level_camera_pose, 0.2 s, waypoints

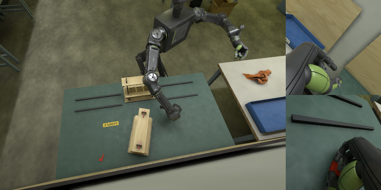R 287 1055 380, -1 100 0, 52 0 85, 10, tips 17 29 106, 18 64 107, 6 44 67, -10 41 60, -21 40 54. L 728 719 678, -44 30 -85, -89 1 46, 7, tips 15 -31 125, 16 -62 125, 6 -44 75, -10 -40 66, -21 -39 60. Base. Camera 1050, 4 89 45, 100 -4 0
R572764345499600500552500585010t500500500i500500500m500500500r500500500l500500500 L682680419456530415411501546007t500500500i500500500m500500500r500500500l500500500 B500500500

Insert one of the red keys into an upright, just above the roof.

R572763345499600500552501585007t500502499i500497500l500499501 Lr500500501l501500500
